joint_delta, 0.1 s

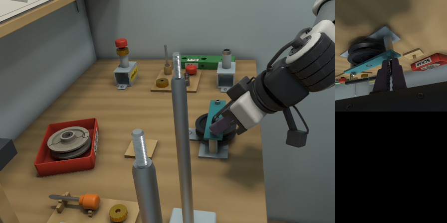R joints 36 88 -100 133 39 -91 99, 695 172 75, 69 -1 -72, 1 100 0, 6. Torso joints 615. Base. Camera 458 613 421, 54 -66 -52, -80 -59 -8

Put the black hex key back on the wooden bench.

R499501503500503497499494 B500500500
